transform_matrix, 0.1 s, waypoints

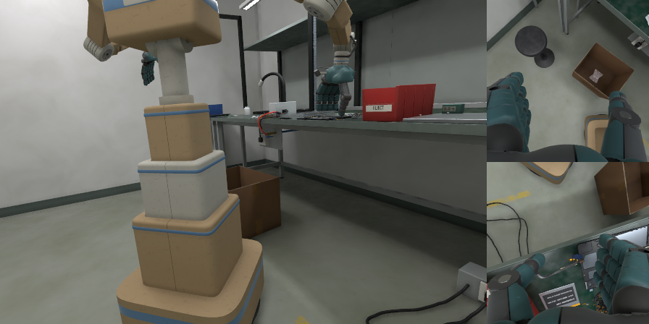R 370 -569 817, 11 12 -99, 88 46 15, 101, tips 0 -59 180, 43 68 184, 14 68 184, -14 68 184, -43 68 184. L 608 464 1063, 44 0 -90, -1 -100 0, 156, tips 0 97 180, 43 -93 183, 14 -93 183, -14 -93 183, -43 -93 183. Camera -862 -531 858, 93 31 -22, 30 -95 -7
right matrix: -0.469 0.877 0.107 0.370 0.881 0.456 0.124 -0.569 0.060 0.152 -0.987 0.817; gripper: 0.101; thumb: 0.000 -0.059 0.180; index: 0.043 0.068 0.184; middle: 0.014 0.068 0.184; ring: -0.014 0.068 0.184; little: -0.043 0.068 0.184
left matrix: 0.899 -0.006 0.438 0.608 -0.006 -1.000 -0.001 0.464 0.438 -0.001 -0.899 1.063; gripper: 0.156; thumb: 0.000 0.097 0.180; index: 0.043 -0.093 0.183; middle: 0.014 -0.093 0.183; ring: -0.014 -0.093 0.183; little: -0.043 -0.093 0.183

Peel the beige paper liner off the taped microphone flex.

right matrix: -0.646 0.757 0.101 0.404 0.763 0.634 0.131 -0.580 0.035 0.162 -0.986 0.821; gripper: 0.084; thumb: 0.000 -0.047 0.180; index: 0.043 0.057 0.183; middle: 0.014 0.057 0.183; ring: -0.014 0.057 0.183; little: -0.043 0.084 0.184
left matrix: 0.898 -0.006 0.441 0.608 -0.005 -1.000 -0.004 0.465 0.441 0.001 -0.898 1.063
